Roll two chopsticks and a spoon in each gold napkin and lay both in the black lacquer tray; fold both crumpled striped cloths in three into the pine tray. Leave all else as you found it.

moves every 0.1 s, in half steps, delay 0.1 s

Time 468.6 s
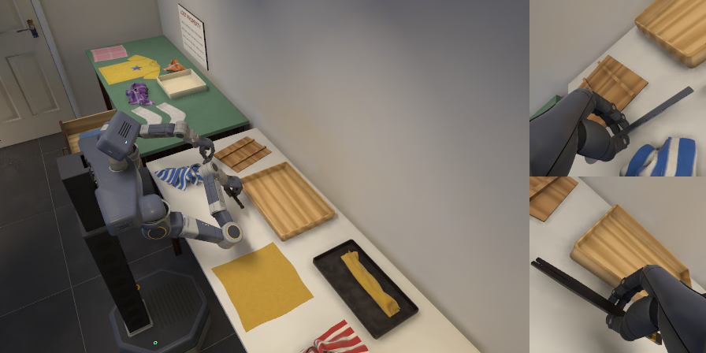C541 R463817579500600500586500551011t515532624i523558625m506558625r490543556l478542551e464798498 L425812643500600500414500449005t516465624i525445626m507444626r490458556l478458551e325771646

hold
hold
B500499500
B499498500
B499496500
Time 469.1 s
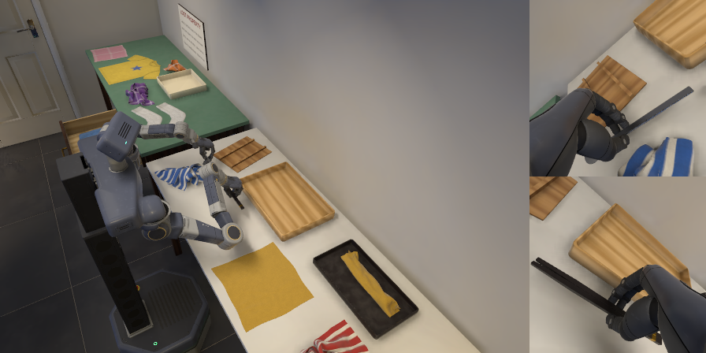C541 R463817578500600500586500551011t515532624i523558625m506558625r490543556l478542551e464798497 L426812643500600500414500449005t516465624i525445626m507444626r490458556l478458551e326771645

B498495500
B498494500
B498493500
Rt502515496 B498492500
Ri499491497 B497492500
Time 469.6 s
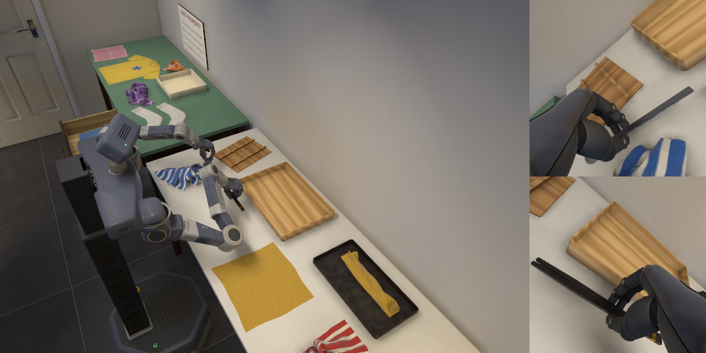C541 R463817575500600500586500551011t515532624i523558625m506558625r490543556l478542551e465798494 L426812640500600500414500449005t516465624i525445626m507444626r490458556l478458551e326771642

B497491500
Rt502516495i499492497 B497490500
B497490500
Ri498492497 B496490500
B496490500
